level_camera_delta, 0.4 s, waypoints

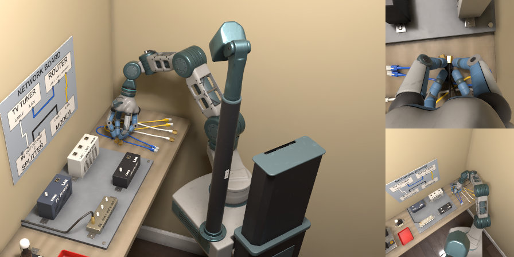R -201 1280 1613, -17 90 -40, -42 30 86, 23, tips 0 -21 158, 21 0 158, 0 21 158, -21 0 158. Base. Camera 1312, 4 61 79, 100 -7 0

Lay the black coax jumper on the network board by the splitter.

R500500500500500500481t500507500i493500500m500487496r513500496 B500500500
